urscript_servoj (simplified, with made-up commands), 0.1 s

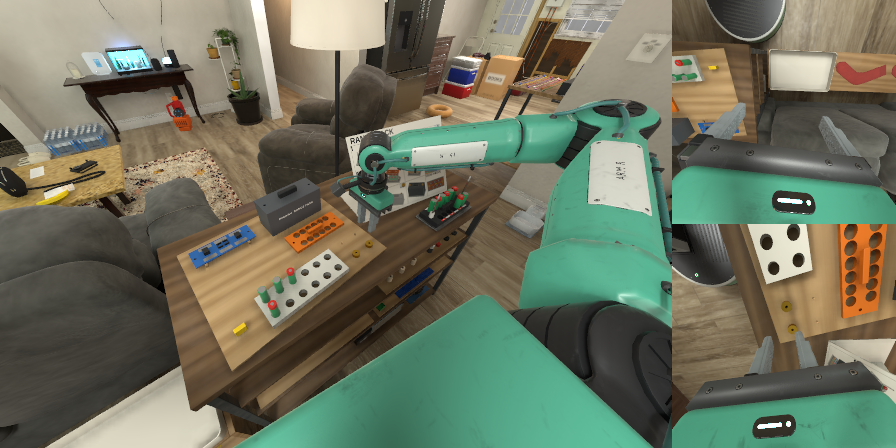R joints 112 64 -116 120 -85 80 -45, 486 -321 151, -1 0 -100, 99 15 -1, 33. L joints 151 69 -123 123 120 -100 50, 405 349 366, 0 0 -100, 0 100 0, 110. Torso joints 626. Base. Head -28 45. Camera 126 -38 599, 63 -33 -71, -46 -89 0
right: servoj([1.9469, 1.1165, -2.0332, 2.0957, -1.4888, 1.3892, -0.7852])
right: rq_move(179)
left: servoj([2.6319, 1.2037, -2.1487, 2.1421, 2.0906, -1.7521, 0.8796])
left: rq_move(0)
set_torso([0.626])
set_base([0.000, 0.000, 0.0000])
set_head([-0.4807, 0.7848])

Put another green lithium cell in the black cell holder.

right: servoj([1.9293, 0.9947, -2.0192, 2.1202, -1.4751, 1.3456, -0.6484])
left: servoj([2.6338, 1.2033, -2.1474, 2.1402, 2.0931, -1.7541, 0.8790])
set_torso([0.624])
set_head([-0.4785, 0.7847])
